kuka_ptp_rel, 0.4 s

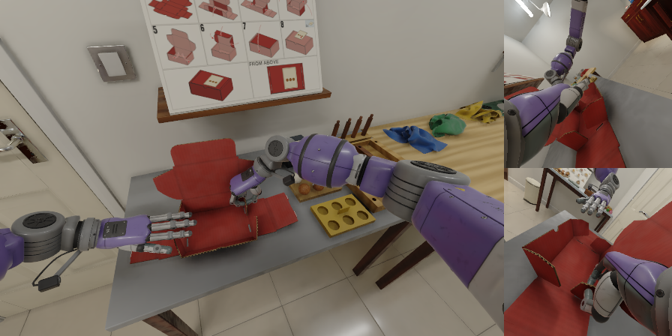R joints 86 37 -75 76 100 -58 -60, 533 -95 36, 2 1 -100, 7 100 1, 0, tips 18 37 105, 20 51 107, 7 46 62, -10 43 55. L joints 99 60 -106 95 -22 39 62, 453 138 62, 21 -41 -89, 12 91 -39, 28, tips 56 -104 74, 26 -140 101, 5 -154 102, -18 -145 98. Torso joints 440. Base. Head -15 42. Camera 161 -21 530, 72 -19 -67, -26 -97 0

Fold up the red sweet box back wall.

L: PTP_REL {A1 -12.96, A2 -1.54, A3 7.82, A4 -8.96, A5 8.09, A6 6.06, A7 -19.07}
L: GRIP(28.4)
L: SET_thumb({thumb_x 1.3, thumb_y 0.2, thumb_z 0.1})
